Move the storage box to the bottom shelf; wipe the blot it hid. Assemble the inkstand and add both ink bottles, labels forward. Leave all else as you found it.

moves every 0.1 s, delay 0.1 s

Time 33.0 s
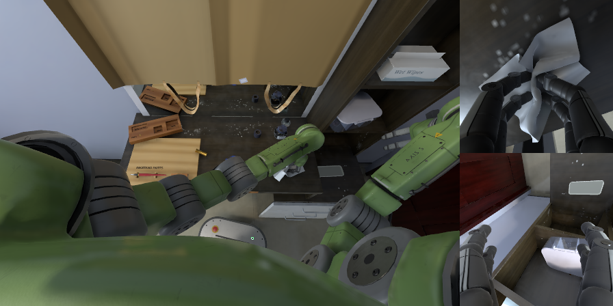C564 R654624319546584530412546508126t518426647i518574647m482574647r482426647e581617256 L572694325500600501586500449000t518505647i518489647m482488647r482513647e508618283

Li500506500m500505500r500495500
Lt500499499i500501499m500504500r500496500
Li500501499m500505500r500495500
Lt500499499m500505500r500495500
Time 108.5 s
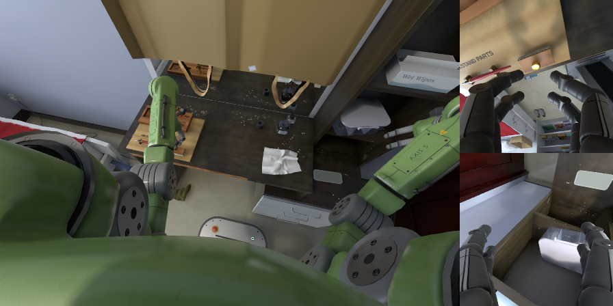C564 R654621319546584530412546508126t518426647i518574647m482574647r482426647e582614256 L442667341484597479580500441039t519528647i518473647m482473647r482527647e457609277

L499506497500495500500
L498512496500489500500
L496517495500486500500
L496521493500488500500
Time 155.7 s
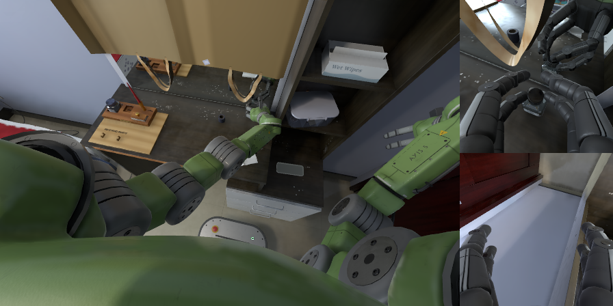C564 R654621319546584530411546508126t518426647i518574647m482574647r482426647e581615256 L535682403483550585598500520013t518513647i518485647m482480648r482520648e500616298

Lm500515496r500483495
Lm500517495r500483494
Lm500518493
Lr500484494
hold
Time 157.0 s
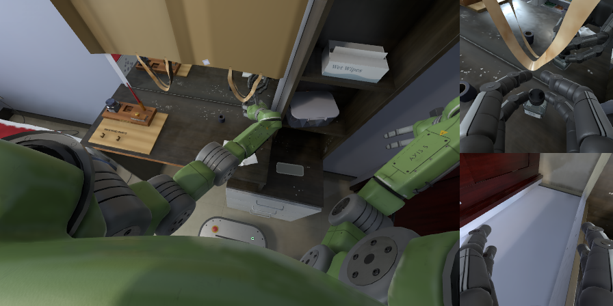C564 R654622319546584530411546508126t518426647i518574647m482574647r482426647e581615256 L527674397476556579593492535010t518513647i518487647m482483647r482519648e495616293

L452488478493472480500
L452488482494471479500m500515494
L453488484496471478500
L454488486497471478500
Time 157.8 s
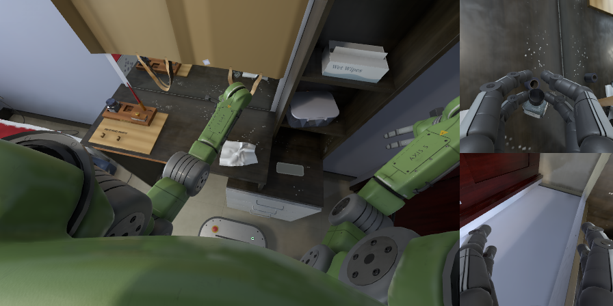C564 R654621319546584530411546508126t518426647i518574647m482574647r482426647e582615256 L489665383469584545522460589010t518513647i518487647m482483647r482519648e476613285

L457489492498469481500
L458489493499469482500
L459489494499469484500
L459490494499468484500
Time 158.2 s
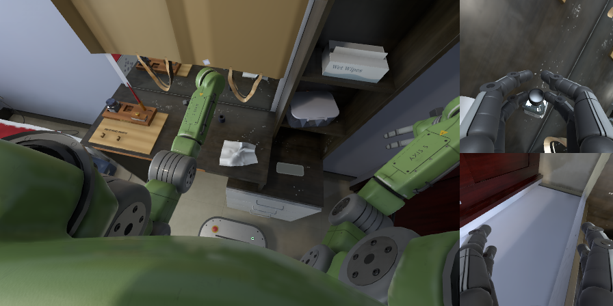C564 R654621319546584530411546508126t518426647i518574647m482574647r482426647e582615256 L472661379477592531470463588010t518513647i518487647m482483647r482519648e469610285

L460490495499468485500e484494509
L460491496498468486500e484497510
L461491497498468486500e484496512
L462491497498468486500
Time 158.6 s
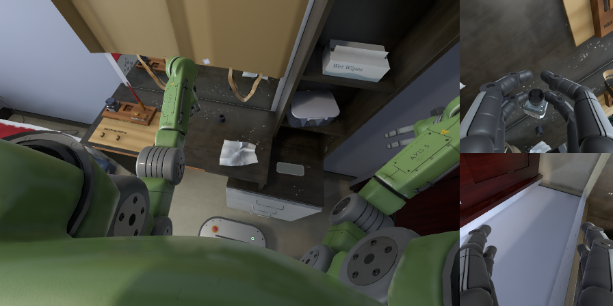C564 R654621319546584530411546508126t518426647i518574647m482574647r482426647e582614256 L455657377486597520426476563010t518513647i518487647m482483647r482519648e462606287

L462492497498468487500
L462492498498467487500
L463492499498467488500
L464492499498467488500e480491512
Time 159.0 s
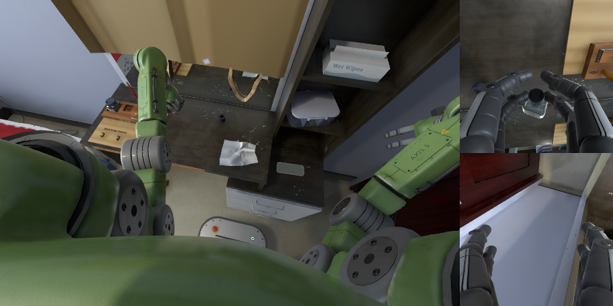C564 R654621319546584530412546508126t518426647i518574647m482574647r482426647e582614256 L440653376498599514402495521010t518513647i518487647m482483647r482519648e454602291

L464493499498467488500e479493512
L464494500497467489500e478493512
L465494501497467489500e478493512
Re500500501 L466495500497467489500e477498510
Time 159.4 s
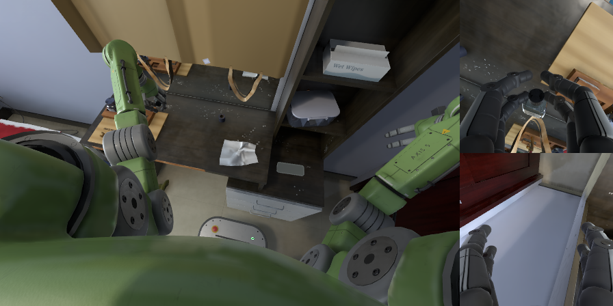C564 R654620319546584530412546508126t518426647i518574647m482574647r482426647e582614256 L425651377509599511405512472010t518513647i518487647m482483647r482519648e445597296

L467495501498467489500
L467495502498467490500
L468496503498467490500
L469497503497467489500
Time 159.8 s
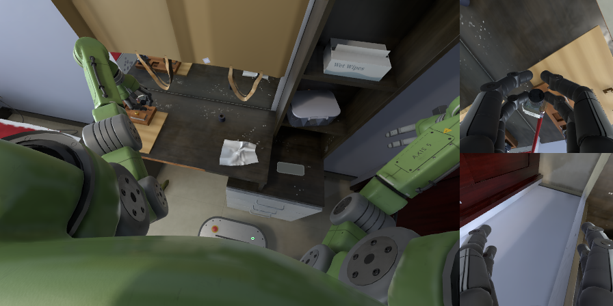C564 R654619319546584530412546508126t518426647i518574647m482574647r482426647e582614256 L411648378519597514432523430010t518513647i518487647m482483647r482519648e435594300

L470498503498467489500
L470498504499467489500
L472499505499467488500
L472500505499467488500
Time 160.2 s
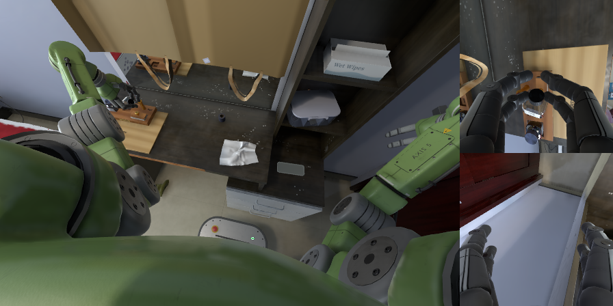C564 R654619319546584530412546508126t518426647i518574647m482574647r482426647e582614256 L398648380527594522478529407010t518513647i518487647m482483647r482519648e426588302

L473501506500468488500
L474502507501468487500
L475503508502467487500
L477504509503467487500
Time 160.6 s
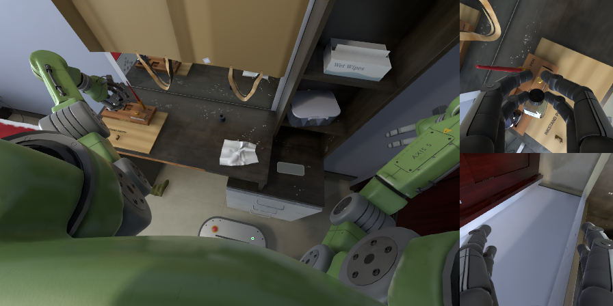C564 R654619319546584530412546508126t518426647i518574647m482574647r482426647e582614256 L387649384531588536530527408010t518513647i518487647m482483647r482519648e418587302

L479506510504468487500
L480507511505468487500
L482509512506468487500
L484510513508469488500
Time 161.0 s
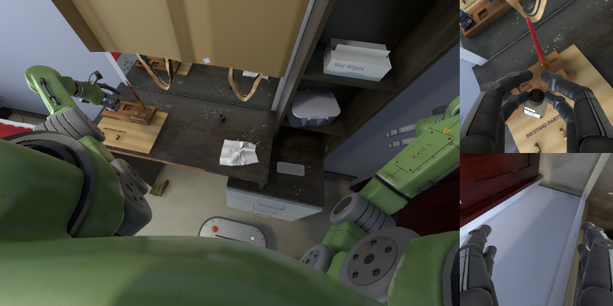C564 R654619319546584530412546508126t518426647i518574647m482574647r482426647e582614256 L377652389526580555573520435010t518513647i518487647m482483647r482519648e414589300

L487513514510469489500
L490515516512469489500
L493517518514469489500
L494519519515470491500
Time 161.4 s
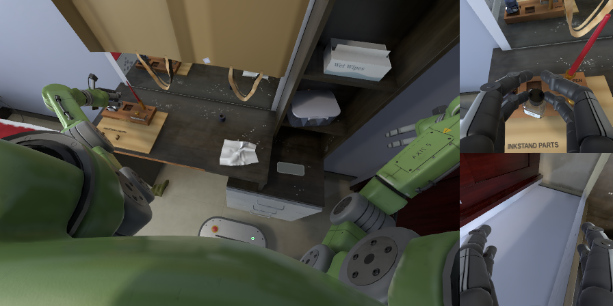C564 R654619319546584530412546508126t518426647i518574647m482574647r482426647e583614256 L371658397510567574597511477010t518513647i518487647m482483647r482519648e416597296

L496521517515473492500
L498523514512478494500
L500521508507486497500
L501516503
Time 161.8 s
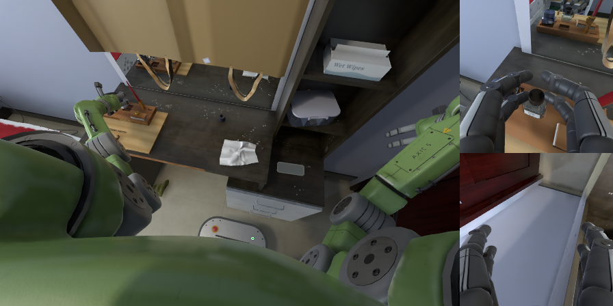C564 R654619319546584530412546508126t518426647i518574647m482574647r482426647e582614256 L368667404488552584599500514010t518513647i518487647m482483647r482519648e422608295

L502509500
L501502499501500501500
hold
hold
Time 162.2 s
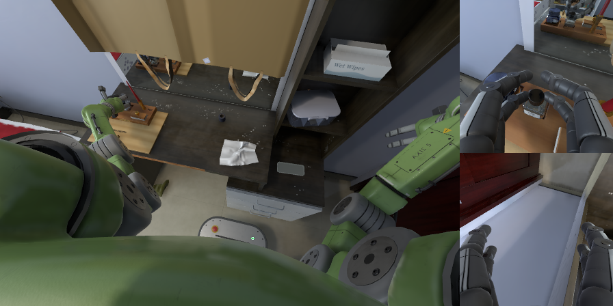C564 R654619319546584530412546508126t518426647i518574647m482574647r482426647e582614256 L368670404486551585599500516010t518513647i518487647m482483647r482519648e423611295

hold
hold
L502499499
L503498499
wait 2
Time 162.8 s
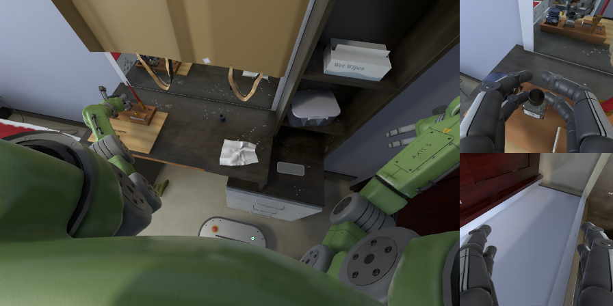C564 R654619319546584530412546508126t518426647i518574647m482574647r482426647e582614256 L368670404486551585599500516010t518513647i518487647m482483647r482519648e423611295

L501499499500500499500
hold
hold
hold
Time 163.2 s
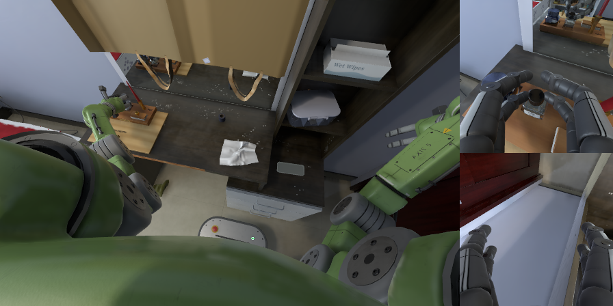C564 R654619319546584530412546508126t518426647i518574647m482574647r482426647e582614256 L368670404486551585599499516010t518513647i518487647m482483647r482519648e423611295

L500499498502501500500
L501499499504501500500
L501500499506502500500
L501501499507503499500
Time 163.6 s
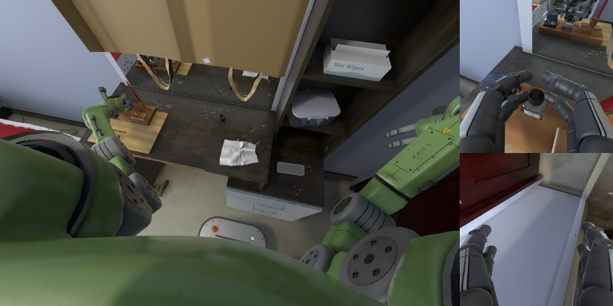C564 R654619319546584530412546508126t518426647i518574647m482574647r482426647e582614256 L368670405488547588599498515010t518513647i518487647m482483647r482519648e423613294

L500504499505502500500
Re500499501 L500507499e499512500
L500508499501500500500
L501508498
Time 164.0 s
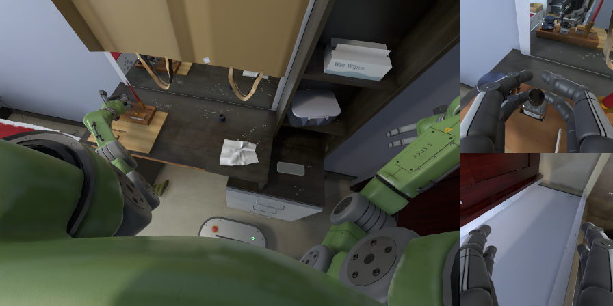C564 R654618319546584530412546508126t518426647i518574647m482574647r482426647e582612256 L369672405490543590599498513010t518513647i518487647m482483647r482519648e422616294

L500503499
hold
hold
L501500499
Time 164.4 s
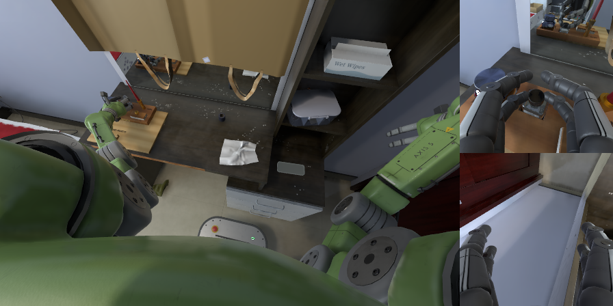C564 R654618319546584530412546508126t518426647i518574647m482574647r482426647e582612256 L368673405490543590599497513010t518513647i518487647m482483647r482518648e422617294

Lt500510500i500489500m500489500r500510500
Lt500515500r500511500
Li500489500m500490499r500511500
Li500492500m500489499r500509500
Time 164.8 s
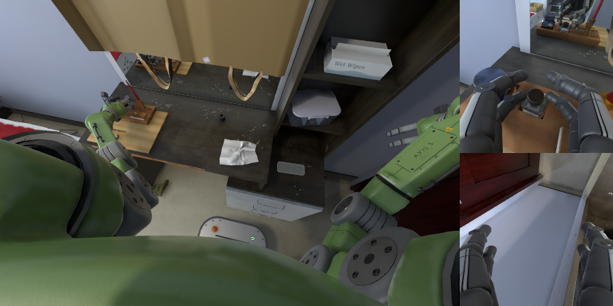C564 R654618319546584530412546508126t518426647i518574647m482574647r482426647e582612256 L369674405490543590599497513030t518524647i518479647m482475647r482525647e422617294

Lm500495500r500502500
Lm500500501r500499500
hold
Lm500503500r500498499
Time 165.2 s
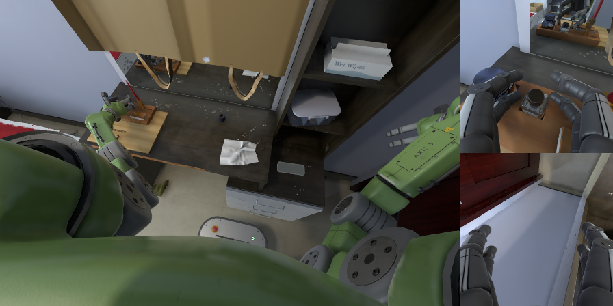C564 R654618319546584530412546508126t518426647i518574647m482574647r482426647e582612256 L369674405490543590599497513039t518528647i518473647m482470647r482529647e422617294

hold
hold
L501496495t500505500i500494500m500495500r500506500
L502492490t500511500i500489500m500489500r500511500
L502486482
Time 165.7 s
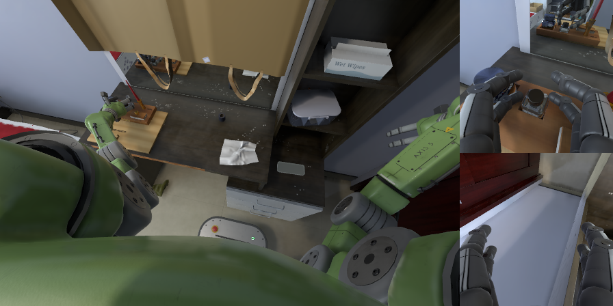C564 R654618319546584530412546508126t518426647i518574647m482574647r482426647e582612256 L369673404490543590599497513041t518529647i518472647m482471647r482528647e422618294

L503481475498502500500i500493500r500507500
L500477469492506501500
L496476465485510502500
L493478465479514502500
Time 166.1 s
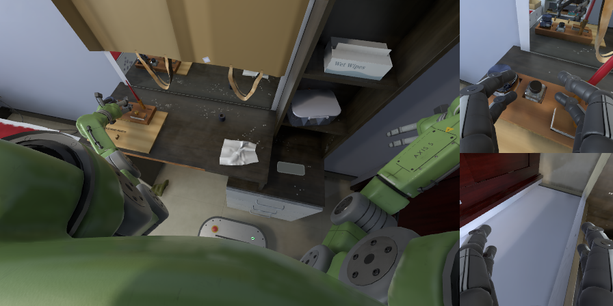C564 R654618319546584530412546508126t518426647i518574647m482574647r482426647e582612256 L369666394492547588600499509061t518539647i518462647m482461647r482538647e426617286

L491482466476516502500
L490483470477515502500
L491486474479513501500
L494488481485510501500
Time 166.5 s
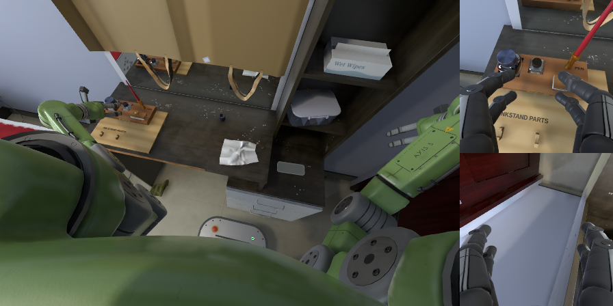C564 R654618319546584530412546508126t518426647i518574647m482574647r482426647e582612256 L366659380507572570599502489062t518539647i518461647m482461647r482539647e420605286

L497492487490507501500
L499496493
hold
hold
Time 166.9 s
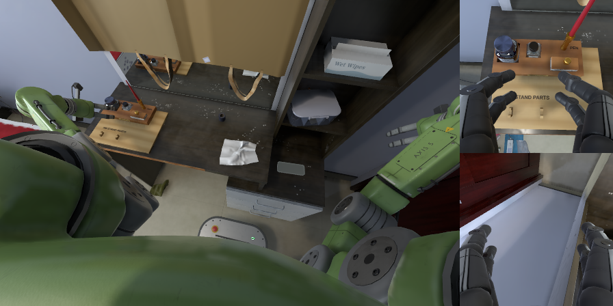C564 R654618319546584530412546508126t518426647i518574647m482574647r482426647e582612256 L365657374512582556598500479062t518539647i518461647m482461647r482539647e416598289

hold
hold
hold
hold
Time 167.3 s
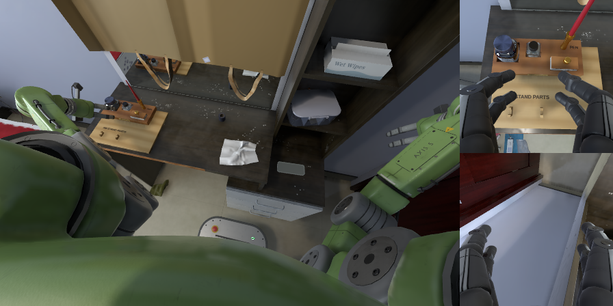C564 R654618319546584530412546508126t518426647i518574647m482574647r482426647e582612256 L365657374512582556598500479062t518539647i518461647m482461647r482539647e416598289

hold
hold
hold
hold
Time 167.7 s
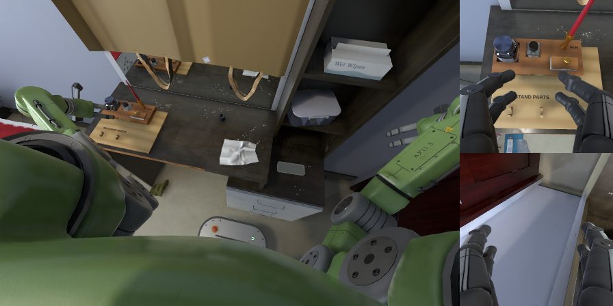C564 R654618319546584530412546508126t518426647i518574647m482574647r482426647e582612256 L365657374512582556598500479062t518539647i518461647m482461647r482539647e416598289

done
